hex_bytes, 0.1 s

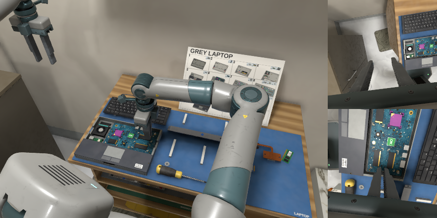R -68 799 628, 1 100 -1, 27 1 96, 8. L -454 542 796, 1 100 0, 96 -1 -27, 52. Base. Camera 1696, 0 72 70, 100 0 0

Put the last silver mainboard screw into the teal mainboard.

926863814800800800FFF80080080080080080098D800800800
